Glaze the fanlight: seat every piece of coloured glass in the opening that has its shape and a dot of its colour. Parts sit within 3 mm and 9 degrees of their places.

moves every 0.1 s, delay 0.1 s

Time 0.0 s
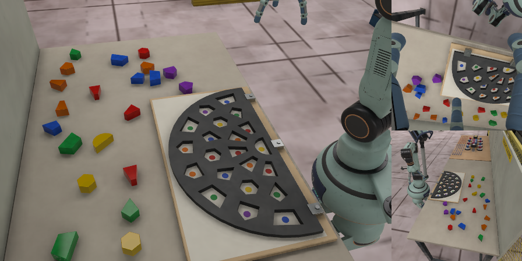C543 R566611503500600500496500400142t500418647i571541647m429541647e617568435

hold
R500498500
R500491500e500492500
R500483500e501483500
R499478500e501478501
R499473500e500478502
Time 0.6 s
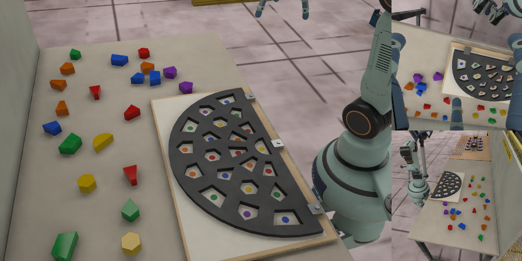C543 R567606503500600501496500400142t500418647i571541647m429541647e617564435

R500476500e501478501
R500478500500500501500e501477500
R499479500e502477500
R499479500e502477500
R500481500e502476500
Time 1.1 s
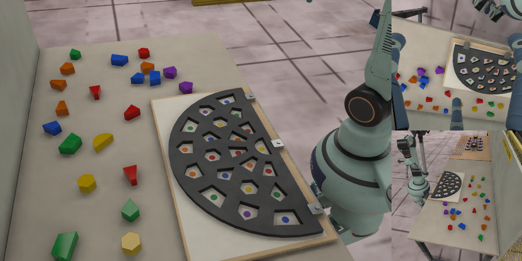C543 R566593503499600500496500400142t500418647i571541647m429541647e617552436

R500484500e503476500
R500490500500500499500e503479500
R500498500
hold
hold
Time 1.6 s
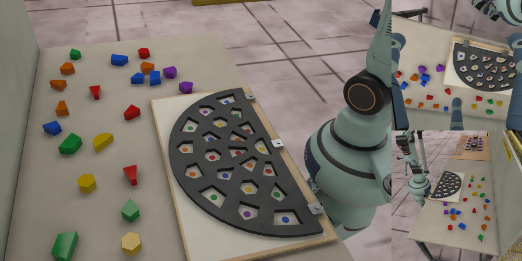C543 R566588503500600500496500400142t500418647i571541647m429541647e618541436

hold
hold
R492504501500502500500t500508500i493496500m507496500
R487511502500504500500t500512500i490494500m510494500
R479519504500508500500t500511500i490495500m510495500
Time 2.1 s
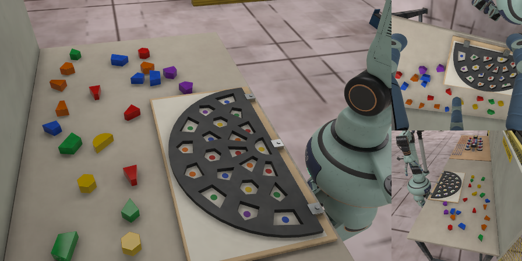C543 R565589503500600500494500400138t500423647i567538647m433538647e618542436

R471526506500511500500t500508499i491495499m509495499
R462533508500514500500t500506500i491495500m509495500
R456537509500516500500t500505500i491494500m509494500
R454539509500517501500t500506500i490494500m510494500
R455540509500517501500t500507500i490494500m510494500
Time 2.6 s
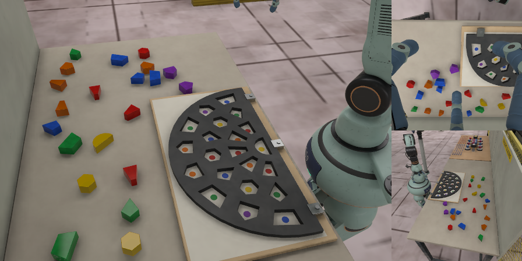C543 R546605507501600500470500405107t500435647i552530647m448530647e609543446

R454540509500517501500t500508500i490494500m510494500
R453540509501517501500t500508500i490494500m510494500
R454540509501517501500t500508500i490494500m510494500
R455540509500517501500t500508500i491495500m509495500
R455540510500517501500t500509500i495498500m505498500
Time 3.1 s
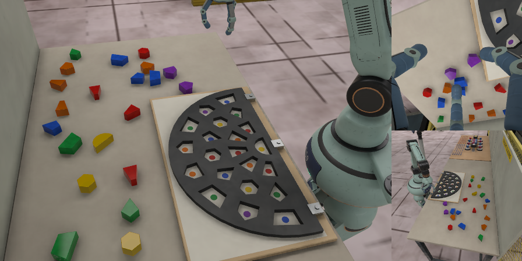C543 R520627512501600500441501419076t500448647i537521647m463521647e590551459

R454540510500517501500t500511500i496498500m504498500
R454540510501516501500t500508500i499499500m501499500
R455539509501516501500t500506499i489494497m511494497
R454540509500517501500t500504500i499499500m501499500
R456539510500517501500t500507499i493496498m507496498
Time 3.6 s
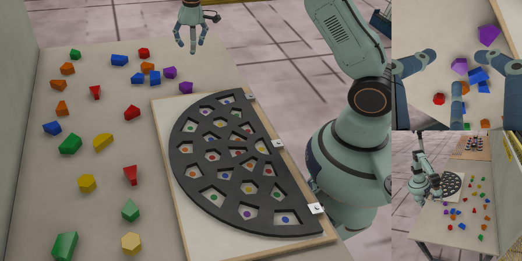C543 R495649516501600500419501441055t500460646i529517646m471517646e568568470

R462534509501514501500t500502500i504502501m496502501
R468528507501512501500
R479518505500508501500
R488511503500505501500
R494504502m499501500
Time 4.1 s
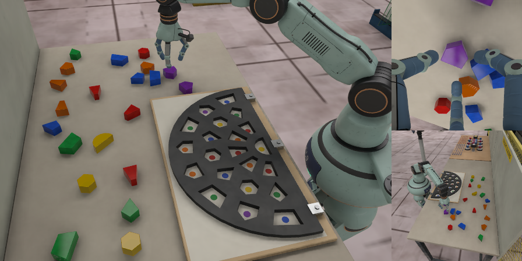C543 R478664520501600500408501461057t500463646i531518646m469518646e552591477

hold
hold
hold
hold
R502506502
R503513503
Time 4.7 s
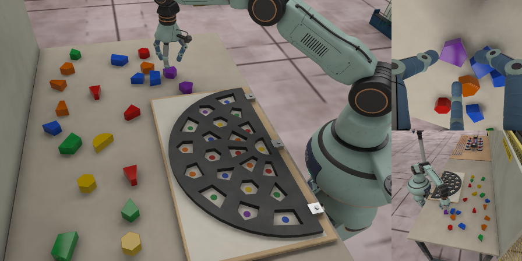C543 R477665520500600500408500462058t500463646i532518647m468519647e551593477

R503514503500500501500
R503511502
R502506501
hold
hold
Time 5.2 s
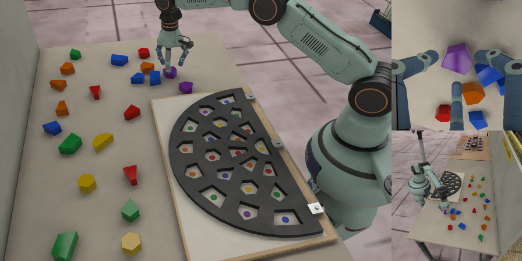C543 R479671521499600500408499462058t500463646i532518647m468519647e552592478

hold
R500506500t500504500i496498500m504497500
R500511500
R500511500t500504500i496498500
R500508500t500504500i496498500m504498500
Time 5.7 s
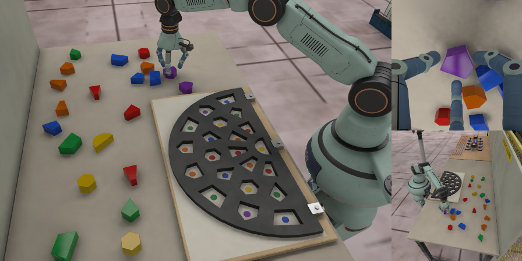C543 R479674521499600500408500462051t500466646i529517646m471517646e552593478

R500505500t500504500i496498500m504498500
Rt500504500i496498500m504498500
Rt500504500i496497500m504498500
Rt500504500i496497500m501500500
Rt500499500i499499499
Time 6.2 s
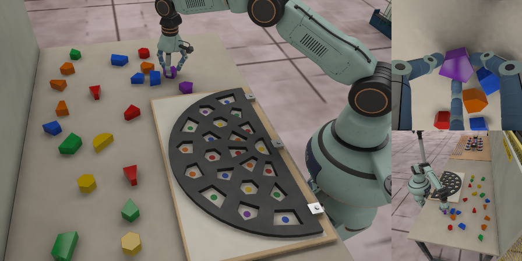C543 R479675521499600500408499462041t500471646i525514647m475514647e551594478

Rt500503499i495497498m506497498
R500498500t500506498i491495496m510494496
R500495500t500509497i488494495m512493495
R500489500
R500484501
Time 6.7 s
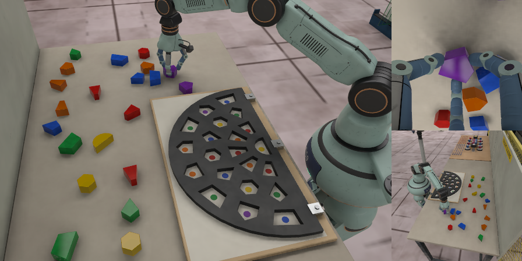C543 R479674521500600500408500462039t500472646i524513646m476513646e552594478

R500482501m510495496
R500484500
R500490500
R500496500
hold
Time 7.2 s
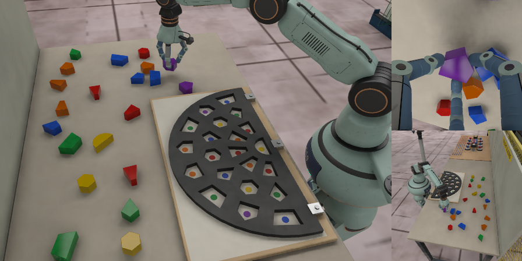C543 R479667522499600500408499462039t500472646i524513646m476513646e552591478

hold
R503498493500501499500
R506496484500502499500
R510494472500504500500
R514493460500506500500
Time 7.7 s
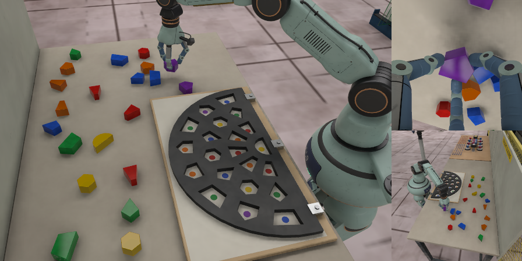C543 R481666517500600500407500464039t500472646i524513646m476513646e553588476

R518493450500508500500
R520494443499509500500
R521494441499509499500
R521495442499509499500
R521495441499510499500
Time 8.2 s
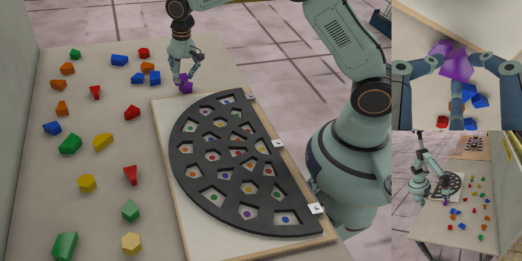C543 R491663488500600500402500479039t500472646i524513646m476513646e564568460

R521496440499510499500
R521496441499509500500
R521497441499509500500
R521497440499509499500
R521497440499509499500
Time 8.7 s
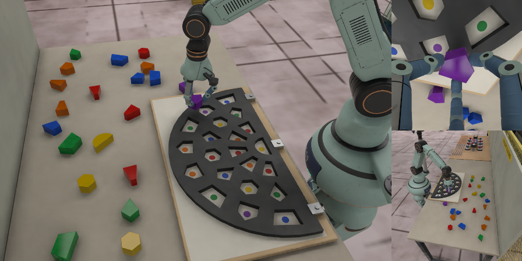C543 R503661455500600500400500497039t500472646i524513646m476513646e576556445

R521497440499509499500
R521498442499509499500
R521499441499510499500
R520499441499510500500
R520499441499509500500
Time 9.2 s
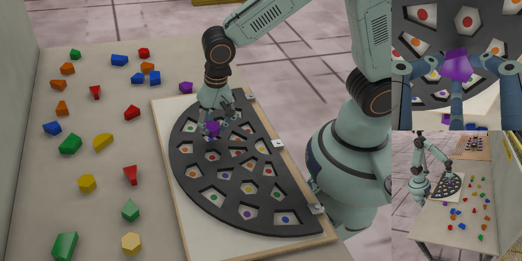C543 R515660423500600499401500515039t500472646i524513646m476513646e585550434

R521499440499509499500
R521500440499509499500
R520501440499509499500
R520501440499509499500
R520501442499509500500
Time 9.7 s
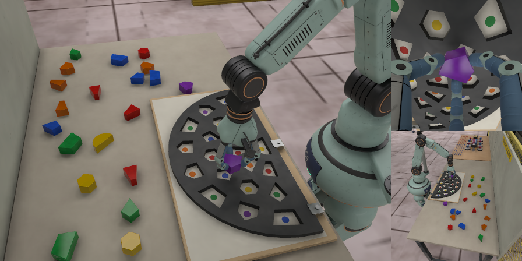C543 R527661391501600499405501532039t500472646i524513646m476513646e590549425

R518502448499508500500
R514503458498507499500
R508504472498505499500
R505504483
R502506492
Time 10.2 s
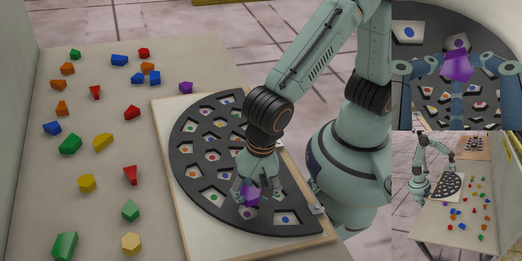C543 R535662368501600498410502544039t500472646i524513646m476513646e589551416

R500508498
R500506500
hold
hold
hold
R498500498500501501500
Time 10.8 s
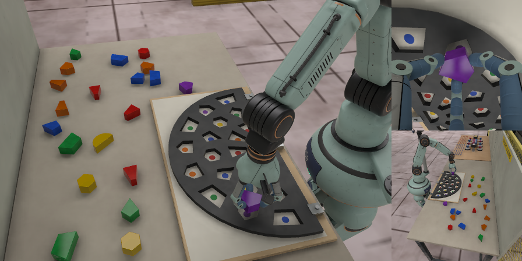C543 R536665367501600497410502544039t500472646i524513646m476513646e588552414

R497502496
R498505497501500501500
R500508499
R500508500
R500506501
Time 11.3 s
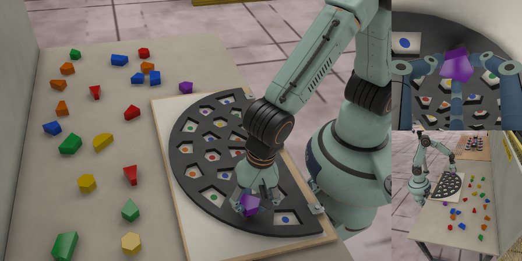C543 R535667366500600498410500544039t500472646i524513646m476513646e587553413

R500505501
R500505500
R500507500
R501509500
R501506500
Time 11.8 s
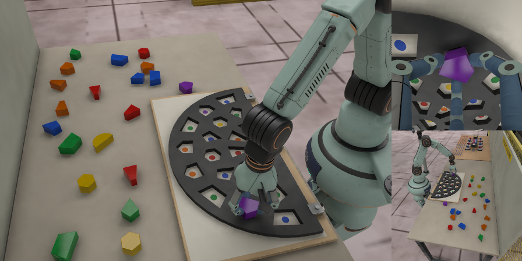C543 R535671366500600498410500544039t500472646i524513646m476513646e586554412

hold
hold
R500500500t500506498i492496498m507496498
Rt500502499i497499499m503499499
Rt500499500i501501500m499501500
Rt500497500i503501500m497501500
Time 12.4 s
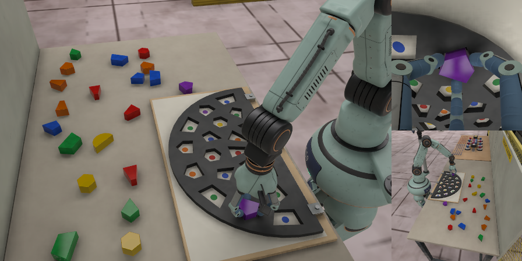C543 R535672366500600498410500544040t500472646i524514646m476514646e585555411

Rt500495500i504502500m496502500
Rt500493500i506504500m494504500
Ri505503500m495503500
Ri503502500
R500499500
